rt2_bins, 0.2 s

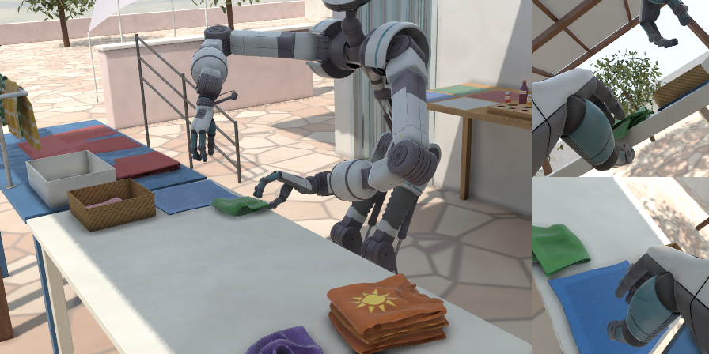R 688 -136 148, -6 -4 -100, 82 57 -8, 40, tips 21 28 153, 30 88 154, 6 88 154. L 586 79 7, 86 -3 -51, -51 3 -86, 45, tips 21 -25 153, 29 -91 155, 6 -91 154. Base. Camera 1637 1887 747, -48 -82 -30, -85 52 -5

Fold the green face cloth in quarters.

0 128 128 128 128 128 128 168 128 128 128 128 128 128 128 128 128 135 129 130 128 124 131 158 128 128 128 128 128 128 128 128 128 128 128 128
